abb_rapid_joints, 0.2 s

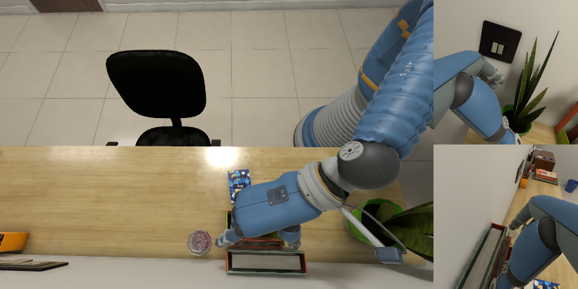R joints 111 -18 -6 35 -18 -41 81, 1030 -75 248, 26 27 -93, 71 -70 0, 110, tips 27 -18 196, 27 167 197, 11 70 120, -19 65 107. L joints 145 11 56 145 76 90 28, 534 136 350, 71 -21 -67, -36 -93 -8, 154, tips 26 17 196, 37 -167 199, 7 -168 200, -22 -169 194. Torso joints 226. Camera 1067 -155 807, -24 -30 -92, -72 69 -3
T_ROB_R: MoveAbsJ [110.7,-17.8,-6.0,35.5,-18.3,-40.7,80.9], vmax, fine, tool0;
T_ROB_R: g_MoveTo 110.4;
T_ROB_R: Set_thumb [26.5,-17.6,196.3];
T_ROB_R: Set_index [26.9,167.2,197.4];
T_ROB_R: Set_middle [11.1,70.1,120.2];
T_ROB_R: Set_ring [-18.5,64.5,107.0];
T_ROB_L: MoveAbsJ [144.7,11.2,56.2,144.6,75.7,89.8,27.8], vmax, fine, tool0;
T_ROB_L: g_MoveTo 153.6;
T_ROB_L: Set_thumb [26.4,17.3,196.4];
T_ROB_L: Set_index [37.1,-167.0,198.5];
T_ROB_L: Set_middle [7.0,-167.6,199.6];
T_ROB_L: Set_ring [-22.1,-168.6,193.6];
Set_torso [226.3];

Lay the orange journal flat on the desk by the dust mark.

T_ROB_R: MoveAbsJ [107.6,-18.3,-7.3,33.1,-18.9,-40.4,82.3], vmax, fine, tool0;
T_ROB_R: Set_thumb [26.3,-17.3,196.4];
T_ROB_R: Set_index [27.2,167.1,197.4];
T_ROB_R: Set_middle [11.1,69.6,120.3];
T_ROB_R: Set_ring [-18.6,64.5,106.9];
